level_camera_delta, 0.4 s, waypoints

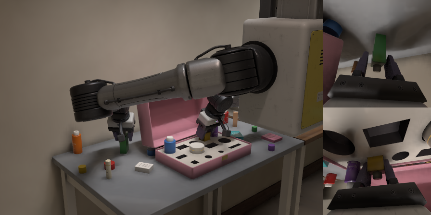R 162 515 1323, -28 90 34, -77 0 -63, 34. L -153 513 1300, 4 90 43, -100 0 9, 43. Base. Camera 580, 0 29 96, 100 1 0

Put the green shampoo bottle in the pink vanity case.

R500500500500500500515 L500500500500500500476 B500500500
